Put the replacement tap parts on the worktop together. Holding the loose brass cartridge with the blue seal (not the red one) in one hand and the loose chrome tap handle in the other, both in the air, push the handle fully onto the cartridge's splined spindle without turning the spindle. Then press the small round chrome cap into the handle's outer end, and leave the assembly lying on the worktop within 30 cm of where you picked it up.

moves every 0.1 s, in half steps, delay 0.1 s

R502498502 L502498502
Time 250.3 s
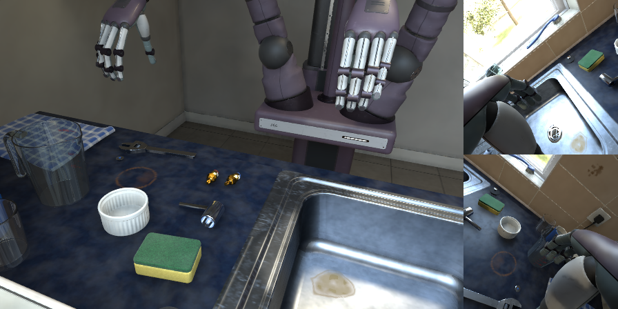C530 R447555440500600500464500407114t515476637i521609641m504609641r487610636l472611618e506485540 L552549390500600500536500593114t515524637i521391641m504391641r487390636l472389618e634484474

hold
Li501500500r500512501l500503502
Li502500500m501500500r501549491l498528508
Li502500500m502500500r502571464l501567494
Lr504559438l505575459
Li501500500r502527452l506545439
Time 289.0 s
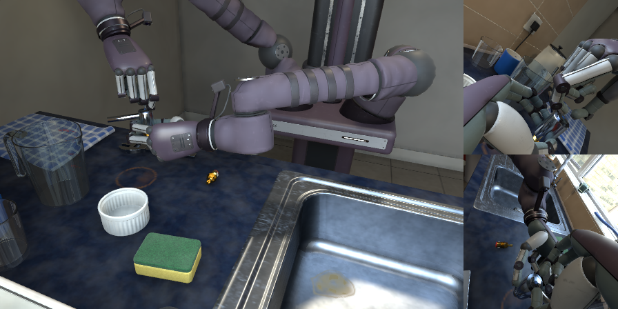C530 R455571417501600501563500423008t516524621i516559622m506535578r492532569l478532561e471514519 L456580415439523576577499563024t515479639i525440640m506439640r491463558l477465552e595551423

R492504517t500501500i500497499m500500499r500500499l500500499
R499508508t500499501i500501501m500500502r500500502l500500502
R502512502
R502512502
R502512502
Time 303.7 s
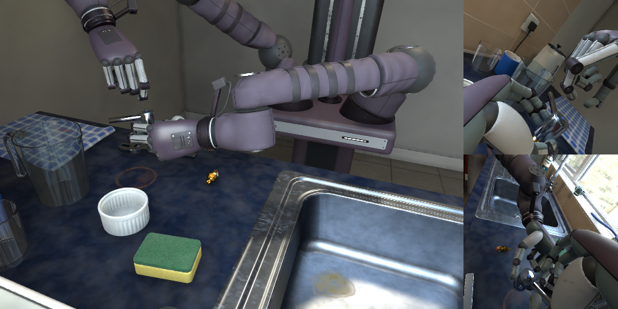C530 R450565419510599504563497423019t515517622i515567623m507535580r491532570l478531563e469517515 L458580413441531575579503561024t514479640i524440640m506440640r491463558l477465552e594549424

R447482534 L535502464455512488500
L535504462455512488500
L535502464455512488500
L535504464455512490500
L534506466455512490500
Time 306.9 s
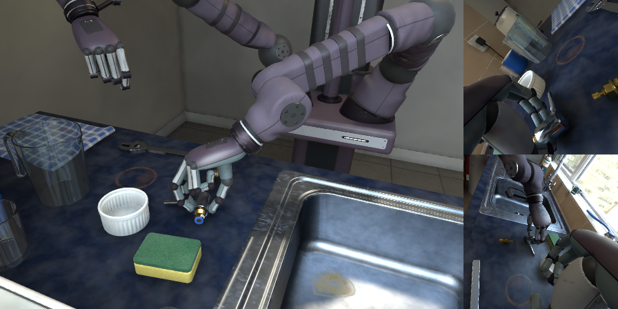C530 R441563424510599504563497423019t515517622i515567623m507535580r491532570l478531563e468519515 L488604378482596479598517497024t514479640i524440640m506439640r491463558l477465552e600526430

Lt500502500i500498500m500498500
Lt500504500i500496500m500496500
Lt500508500i500489500m500489500r500502503l500501503
L502498502t500510500i500489500m500490500r500503507l501503506
Lt500505500r500504508l501503507
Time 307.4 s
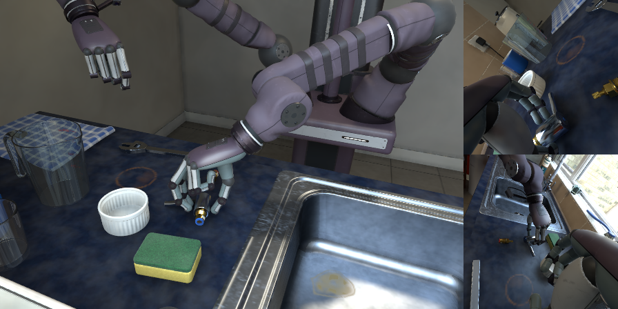C530 R441562424510599504563497423019t515517622i515567623m507535580r491532570l478531563e468519515 L488604378482596479598518497040t515487640i524432641m506431641r491465560l477465554e600526430

Li500498500r500501507l501502506
Lt501498500r500501505l500501504
Ll500500503
L504490500t500499500r500501502l500500502
L504480502
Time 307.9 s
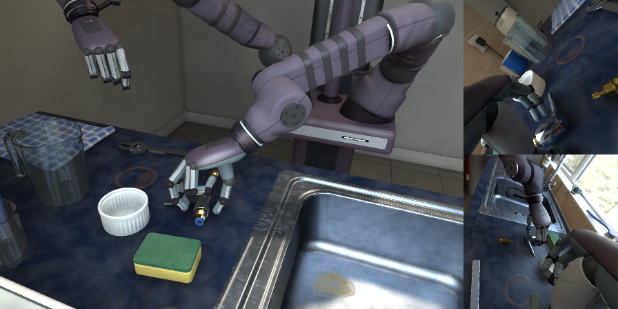C530 R441563424510599504563497423019t515517622i515567623m507535580r491532570l478531563e468519515 L488605378482596479598518497046t515489640i524428641m506427641r491468569l478468562e600526430

L506458503
L509434507
L513416512
L516406516
L518412518
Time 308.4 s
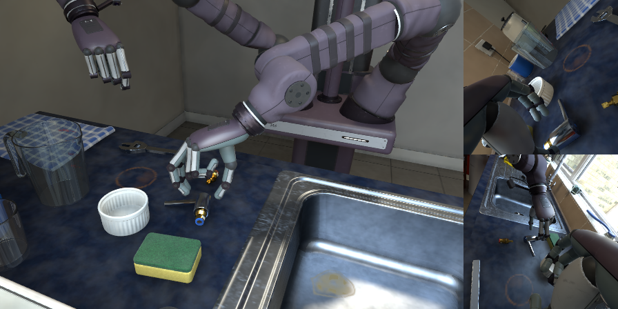C530 R441563424510599504563497423019t515517622i515567623m507535580r491532570l478531563e468519515 L489594379482596479598518497046t515489640i524428641m506427641r491468570l478468563e602522432

L518426516
L514448514
hold
hold
hold
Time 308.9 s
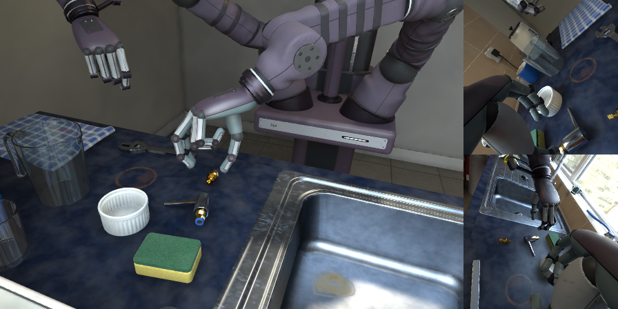C530 R441563424510599504563497423019t515517622i515567623m507535580r491532570l478531563e468519515 L492582381482596479598518497046t515489640i524428641m506427641r491468570l478468563e606515435

hold
hold
hold
hold
hold
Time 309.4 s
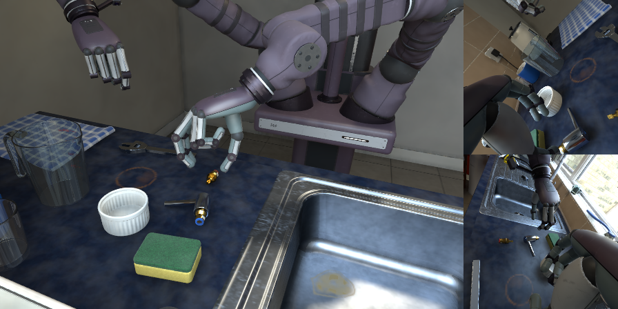C530 R441563424510599504563497423019t515517622i515567623m507535580r491532570l478531563e468519515 L492582381482596479598517497046t515489640i524428641m506427641r491468570l478468563e606515435

hold
hold
hold
hold
hold
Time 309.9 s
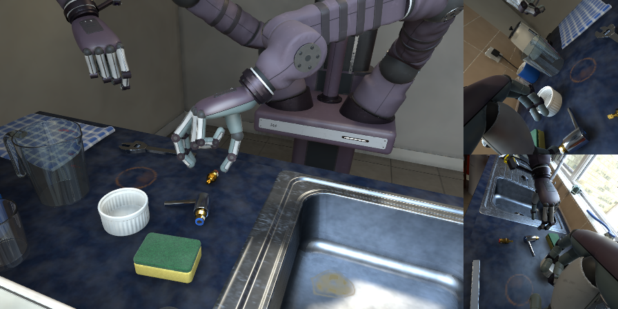C530 R441563424510599504563497423019t515517622i515567623m507535580r491532570l478531563e468519515 L492582381482596479598517497046t515489640i524428641m506427641r491468570l478468563e606515435

done
